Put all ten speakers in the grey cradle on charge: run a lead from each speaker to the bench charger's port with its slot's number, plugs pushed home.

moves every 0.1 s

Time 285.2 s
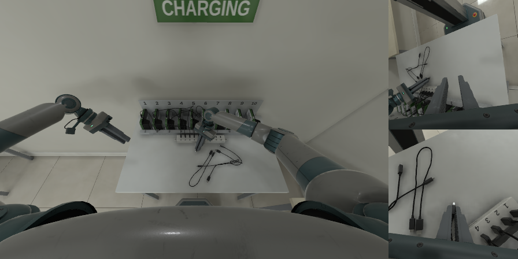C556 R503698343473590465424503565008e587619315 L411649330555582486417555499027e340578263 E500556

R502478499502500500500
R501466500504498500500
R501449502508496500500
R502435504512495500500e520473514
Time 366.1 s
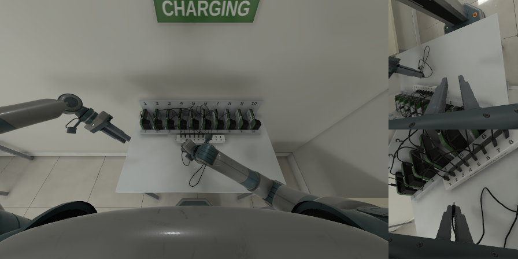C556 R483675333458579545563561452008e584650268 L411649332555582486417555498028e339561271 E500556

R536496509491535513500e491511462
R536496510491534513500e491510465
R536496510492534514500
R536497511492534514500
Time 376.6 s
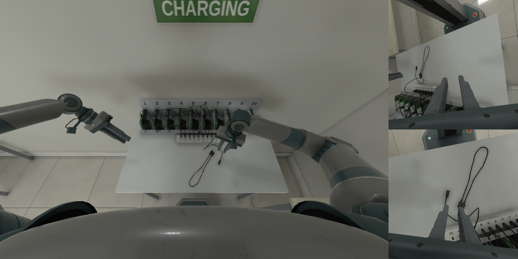C556 R536671330489599498407491535024e622610300 L411649332555582486417555498028e338561271 E500556

R501514480465512501500
R501524484470510500500
R501534487477507500500
R501539492486504500500
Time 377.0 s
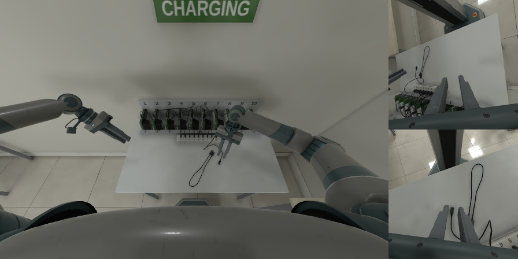C556 R537679323485589458413508549024e616614302 L411649331555582486417555498028e339561271 E500556

R501539495493502500500
R501530498
R502521498
R501510499
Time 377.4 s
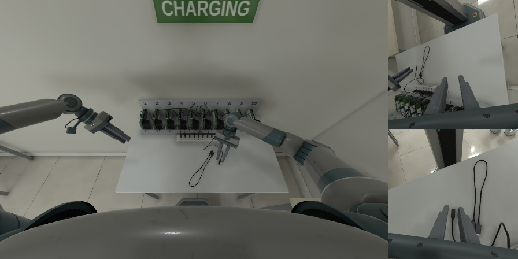C556 R537690322484586452414512550024e612619301 L411649331555582486417555498028e338561271 E500556

hold
hold
hold
R502501500496499505500
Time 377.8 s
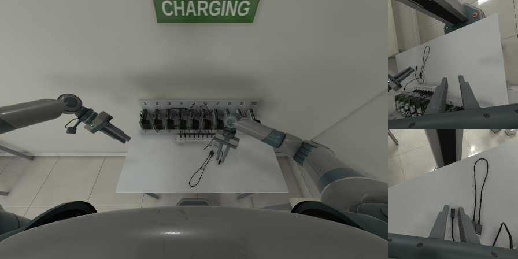C556 R537692322484587452414511549024e612619300 L411649331555582486417555498028e339561271 E500556

R502504500491498510500
R503509500487497516500
R503513499486496519500
R503516499489497515500
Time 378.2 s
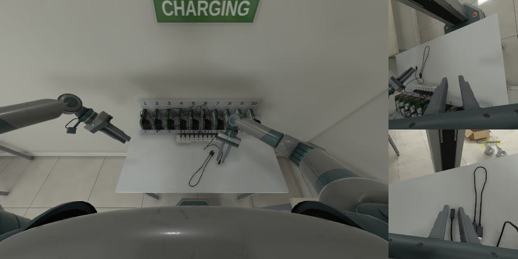C556 R537695322472574439411503545024e610621300 L411649331555582486417555498028e338561271 E500556

R501517499
R500513499
R501509499500500500476
hold
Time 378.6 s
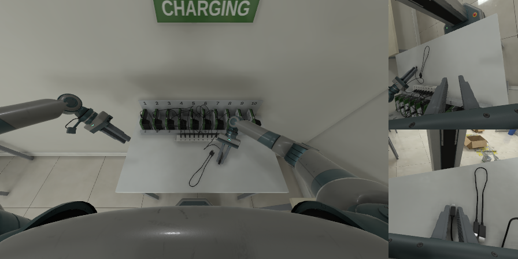C556 R537700322469571436410501544011e606623300 L411649331555582486417555498028e339561271 E500556

hold
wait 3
R501496499
R501491499
R501479500502498503500
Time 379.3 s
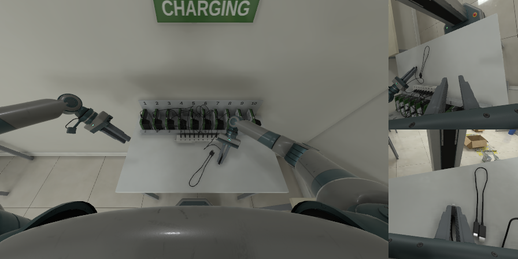C556 R537699322469571437410501544011e606623300 L411649331555582486417555498028e339561271 E500556

R501468501505496507500e516487501
R502455505509492512500
R504446508513488517500
R506439514517484521500
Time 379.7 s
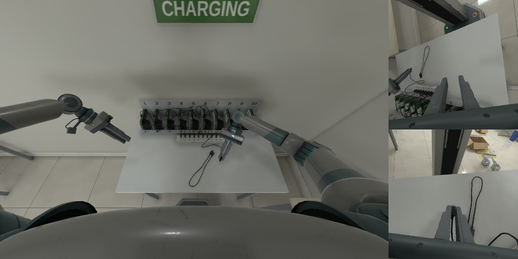C556 R538686324466573441408486536011e614618300 L411650331555582486417555498028e339561271 E500556

R507437520519482524500
R509438527521481524500
R511440533523480524500
R513444538524479523500
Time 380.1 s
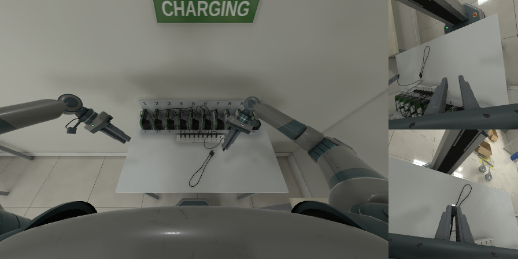C556 R540664333457576451411454508011e623610300 L411650331555582486417555498028e338561271 E500556

R515448542525479522500
R517452546526479521500
R520456550527480519500
R522461553528480518500
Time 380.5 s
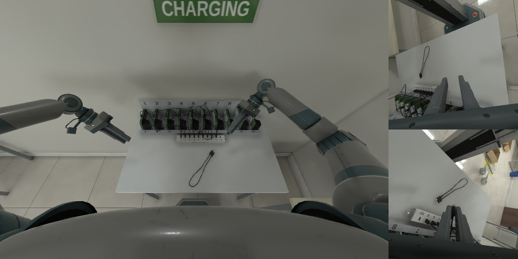C556 R546647349448576462429437470011e626603302 L411650331555582486417555498028e338561271 E500556

R523465555529480517500
R525470556530479516500
R526474557530479514500
R529480558531480513500
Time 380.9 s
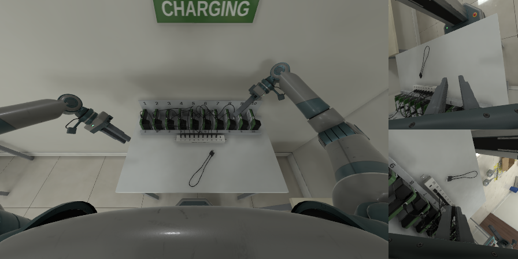C556 R554636369440576474454441434011e625598307 L411650331555582486417555498028e338561271 E500556

R531486558532480512500
R534496554533480510500
R536506548533481509500
R537521536532482507500
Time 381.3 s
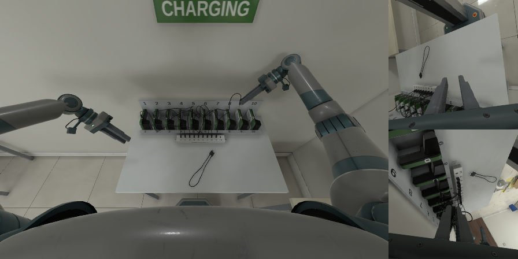C556 R563633386434574485478462410011e621594313 L411650331555582486417555498028e338561271 E500556

R536535523529484506500
R532549510524487504500
R526558500518491502500e499518490
R518560495511495501500
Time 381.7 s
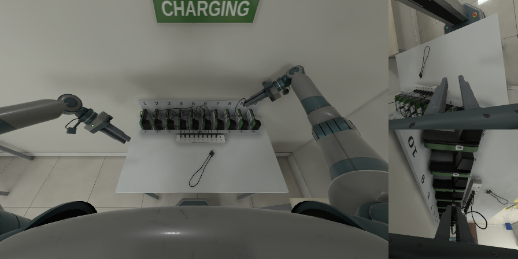C556 R574645395430571496498493400011e620598311 L411650331555582486417555498028e338561270 E500556

R512555495
R507545496
R503535497501500499500
R501523498
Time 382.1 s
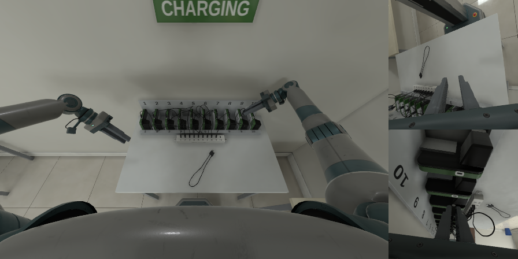C556 R578665394429571499501499400011e617603310 L411649331555582486417555498028e338561270 E500556

R500514498
R500506498
hold
hold
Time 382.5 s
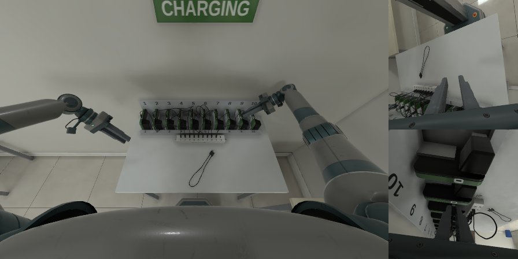C556 R579669393430571499501500400011e616604310 L411649331555582486417555498028e338561271 E500556

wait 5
R499500498
R498502498501500501500
R498504498
R499505498
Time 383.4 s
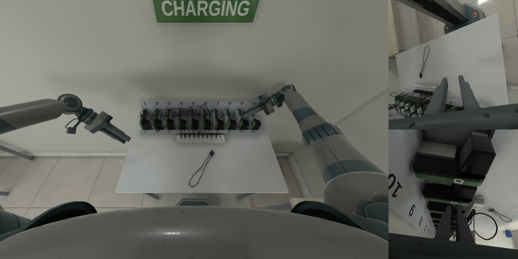C556 R578669393430571500501500400011e616605310 L411649331555582486417555498028e338561271 E500556

R500505498
R500505498
R500504499
R500506499
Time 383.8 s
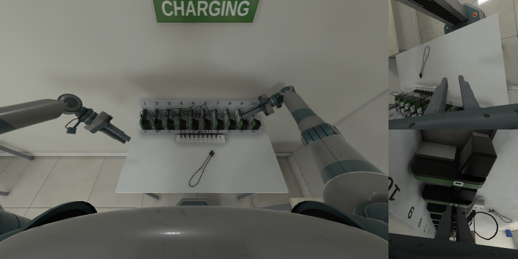C556 R578671394429570500501501400011e615605311 L411649331555582486417555498028e338561271 E500556

R500508499
R500509498
R499509498
hold
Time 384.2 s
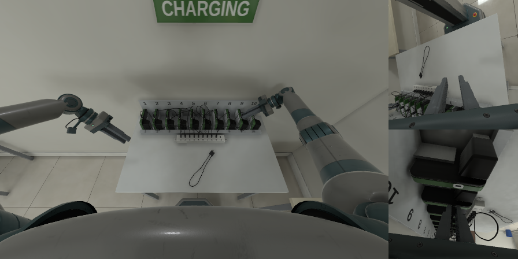C556 R578672394428570500501501400011e614605312 L411650332555582486417555498028e338561271 E500556

hold
hold
hold
R500502498500500499500
R500499498500500500513
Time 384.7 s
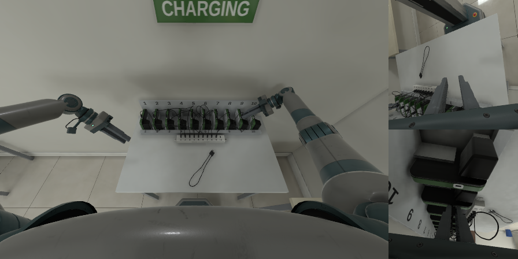C556 R578672394429570500501501400012e614605312 L411650332555582486417555498028e338561271 E500556

hold
hold
R500497498
R501497498
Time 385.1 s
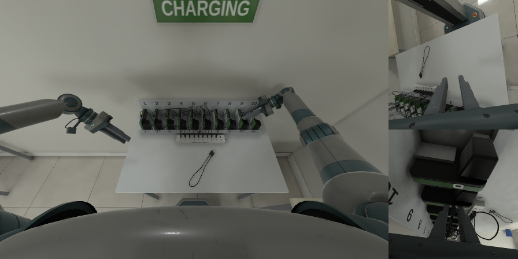C556 R578672393428570500501501400024e614605311 L411649331555582486417555498028e338561270 E500556

R503495498
R507492499
R516484499
R524476497
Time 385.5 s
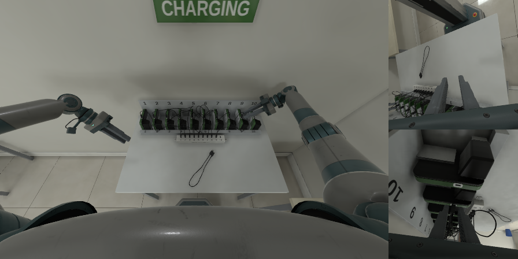C556 R581669393428570500501501400024e615604311 L411649331555582486417555498028e338561270 E500556

R531468490
R532465480
R529467464e542494464
R522472450
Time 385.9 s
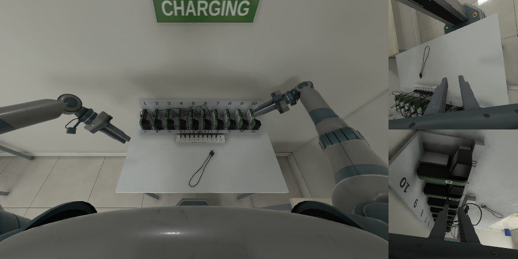C556 R592658386429570500501501400024e626601303 L411649331555582486417555498028e338561270 E500556

R511478439501498499500
R499485433503497498500
R484493433505493495500
R471500436507490493500
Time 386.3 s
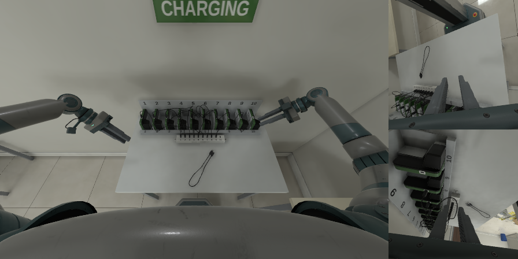C556 R592654367432573501504505400024e642601281 L411649331555582486417555498028e338561271 E500556

R458507443510487490500
R449512448511485488497
R443516452511483487500
R441518455511482486500
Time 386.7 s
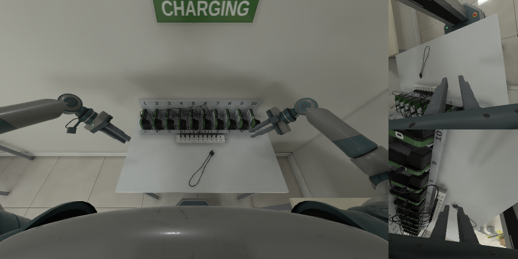C556 R574658347445583500524516404021e648600270 L411649332555582486417555498028e338561271 E500556

R440519456510482486500
R440520458510482487500
R441520459509481487500
R440521460508481486500
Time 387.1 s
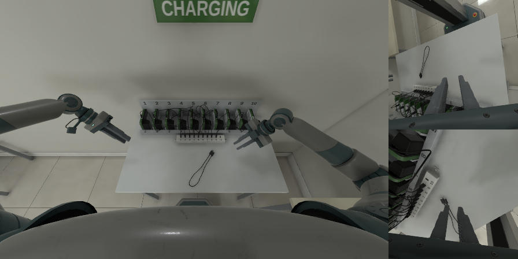C556 R556665334458591500545521413021e643607272 L411649332555582486417555498028e338561271 E500556

R441522461507480486500
R441524462507480486500
R441526463506480486500
R441528463505480486500
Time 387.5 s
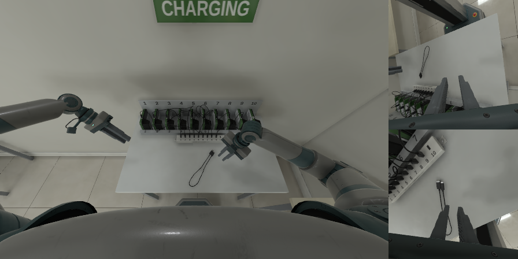C556 R536673320474596500567518428021e628620281 L411649332555582486417555498028e338561271 E500556

R443531464504480485500
R447534467503480485500
R454538471502481487500
R462540476502484489500
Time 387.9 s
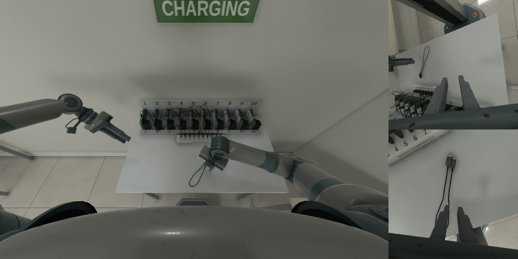C556 R516687308493600499586506449021e605633289 L411650332555582486417555498028e339561271 E500556

R474538483501488492500
R485535489501492494500
R494527495
R499520497500498499500
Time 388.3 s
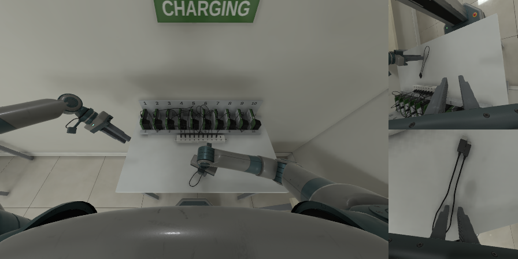C556 R510699304500600500591500458021e594637290 L411649332555582486417555498028e339561271 E500556

R500512499
R500506499500500501479
hold
R501500499500500500500
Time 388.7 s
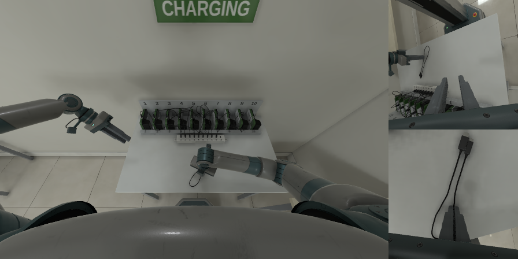C556 R510701304500600500591500458002e594638289 L411649332555582486417555498028e339561271 E500556

hold
hold
hold
R501500499500500500516
hold
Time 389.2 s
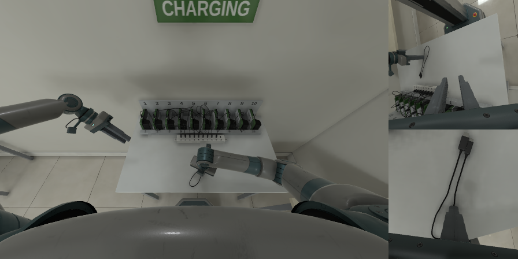C556 R510701304500600500591500458012e594638289 L411650332555582486417555498028e339561271 E500556

hold
hold
R500501499
R500503499
R500504499
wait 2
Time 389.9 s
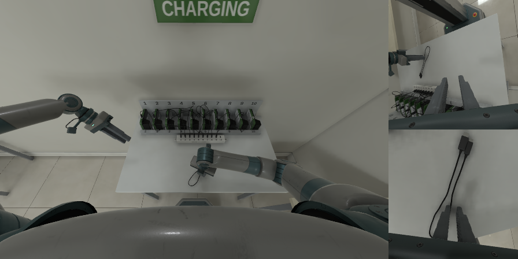C556 R510701305500600500591500458016e593638289 L411649332555582486417555498028e339561272 E500556

hold
R501504499500500500484
hold
R502504498500500500500
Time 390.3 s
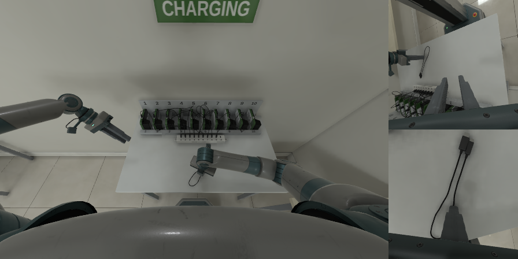C556 R510701305500600500591500458000e593638289 L411650332555582486417555498028e339561272 E500556

hold
hold
hold
R501499499
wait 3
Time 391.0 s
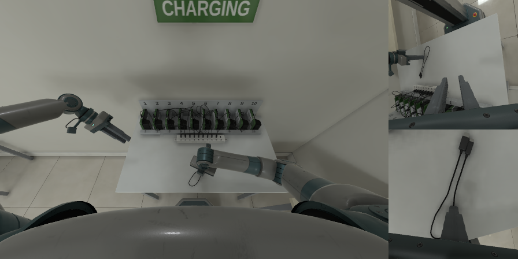C556 R510701304500600500591500458000e593638289 L411649332555582486417555498028e339561271 E500556

hold
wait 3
R501499499500500500514
hold
hold
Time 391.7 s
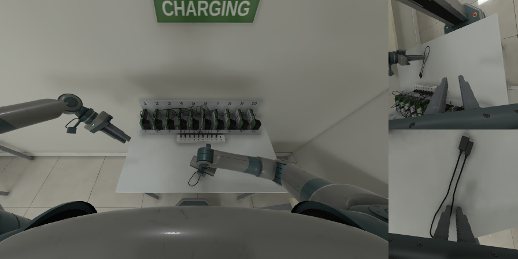C556 R510701304500600500591500458014e593638289 L411649332555582486417555498028e339561271 E500556

hold
R501501499
R501504499
R501507499
hold
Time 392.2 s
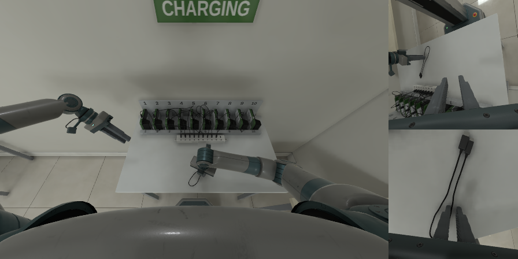C556 R510702304500600500591500458014e593638289 L411649332555582486417555498028e339561271 E500556

hold
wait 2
R501502499
R502500499
R505500499
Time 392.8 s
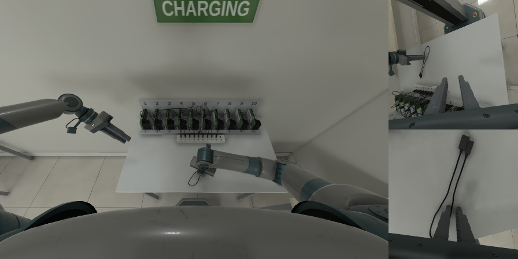C556 R510702304500600500591500458014e593638289 L411650332555582486417555498028e339561271 E500556

R511500499
R520500500
R527500501
R533500501
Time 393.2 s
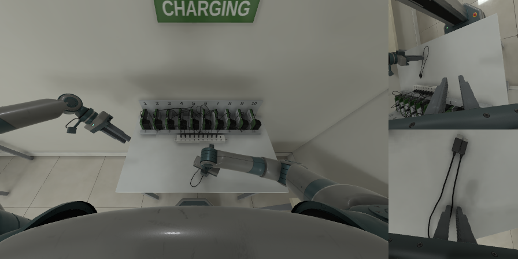C556 R515702305500600500591500458014e599636288 L411649332555582486417555498028e339561271 E500556

R535500501
R536501501
R535500502
R536500502
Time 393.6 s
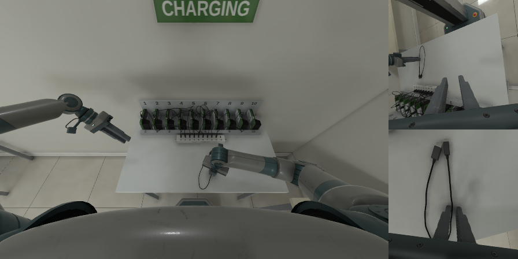C556 R525702305500600500591500458014e609632286 L411649332555582486417555498028e339561271 E500556

R536499502
R534497501
R530492501
R524481501
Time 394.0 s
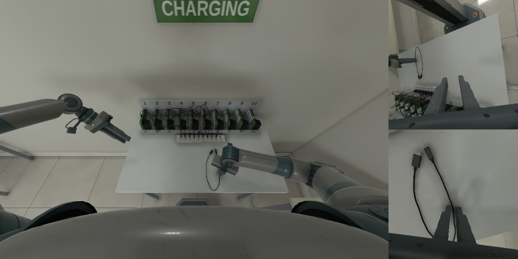C556 R537701306500600500591500458014e619626283 L411649332555582486417555498028e339561271 E500556

R519471503
R519461505
R523456508
R527454509
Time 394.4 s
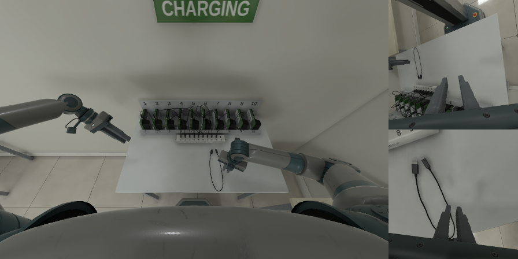C556 R545689308500600500591500458014e627619284 L411649332555582486417555498028e339561271 E500556

R527456509
R523464507
R517474505
R510486502
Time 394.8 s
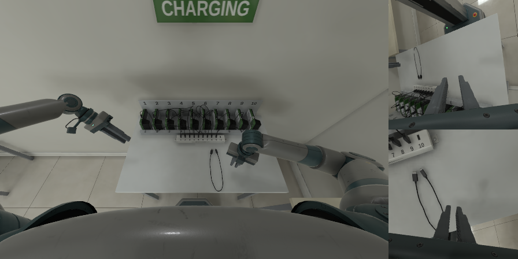C556 R553676311500600500591500458014e634610285 L411649332555582486417555498028e338561271 E500556

R504493501
hold
hold
hold
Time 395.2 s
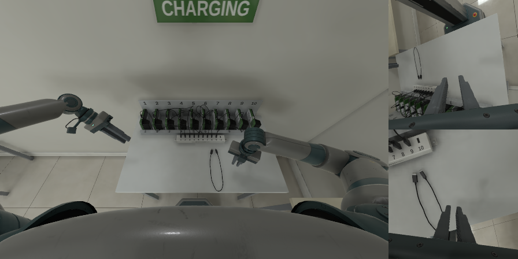C556 R554674312500600500591500458014e635609286 L411649332555582486417555498028e338561271 E500556

hold
hold
R501500499
R501501499
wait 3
R497497503503499499503
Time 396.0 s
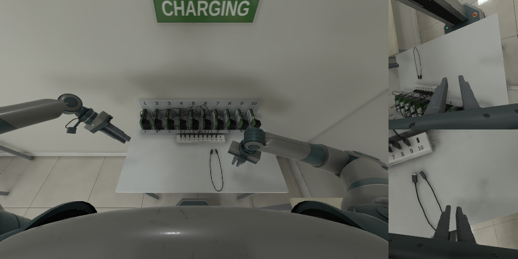C556 R554675312500600500591500458014e635609286 L411649332555582486417555498028e338561271 E500556

R492495509507498498508
R481495520515497496500
R471498530521495494505e465525518
R461505541528494491500
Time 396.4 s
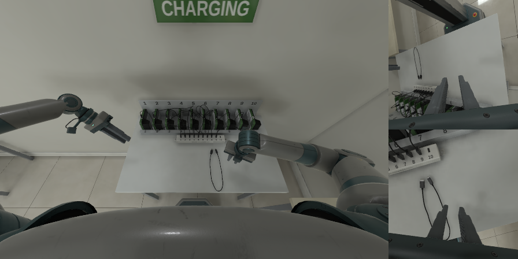C556 R548674318504599514592502461027e628613289 L411649332555582486417555498028e338561271 E500556

R455514547532493489500
R454524548534493488500
R458531545533493488500
R467534535528493489500
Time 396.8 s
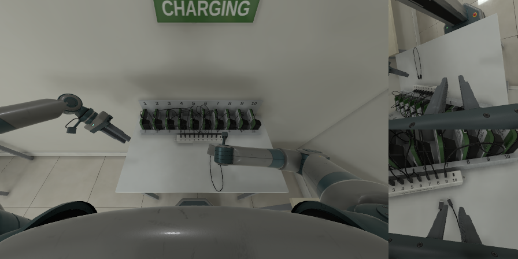C556 R533681334514586550595502470027e609626295 L411649332555582486417555498028e339561271 E500556

R476532524522495491500
R486525513514496495500
R494517506
R499509502503499499500
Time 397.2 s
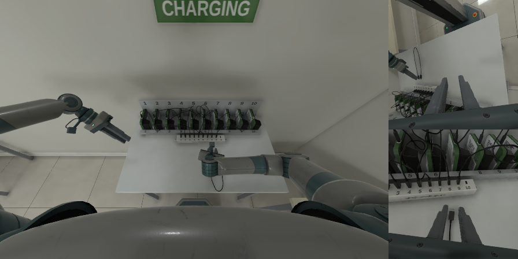C556 R527691341517573566597500475027e600632295 L411649332555582486417555498028e339561271 E500556

R501504500
hold
hold
hold
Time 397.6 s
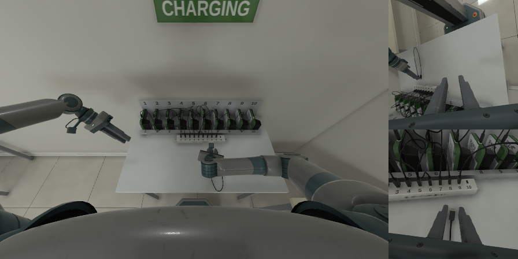C556 R527692341517572567597500475027e599632294 L411649332555582486417555498028e339561271 E500556

R501503499
R501507499
R501513498501500500500
R501516498502500500500
